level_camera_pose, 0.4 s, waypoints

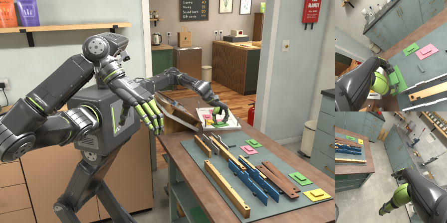R -82 290 652, 0 100 1, 91 0 -41, 96, tips 15 -12 123, 21 106 124, 4 106 125, -13 107 122, -28 104 102. L 264 566 1292, 0 100 0, -92 0 -39, 35, tips 16 -21 124, 24 -71 125, 7 -71 125, -10 -42 56, -22 -42 51. Base. Camera 687, -1 36 93, 100 3 0
R479573413500600501591500459096t500500500i500500500m500500500r500500500l500500500 L566642573500600500408500461035t500500500i500500500m500500500r500500500l500500500 B500500500

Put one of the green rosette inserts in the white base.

R479572413 L564642611500600500434500425020t501485497i499507499m500506498l501501500
